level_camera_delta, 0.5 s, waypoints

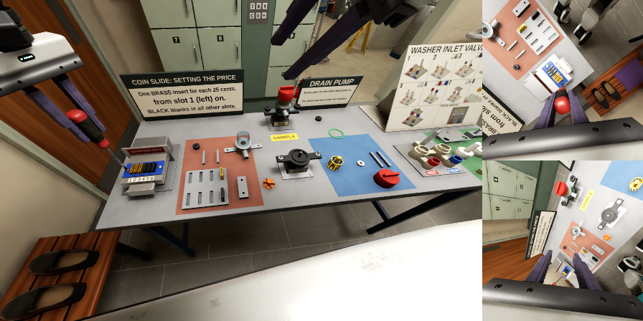R 77 102 309, -43 80 42, 33 57 -75, 54. L -342 243 279, -1 100 0, -43 -1 -90, 29. Base. Head -13 52. Camera 452, 0 78 62, 100 0 0

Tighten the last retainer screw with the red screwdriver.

R499500501500500500500 L499498501499561499471 B500500500
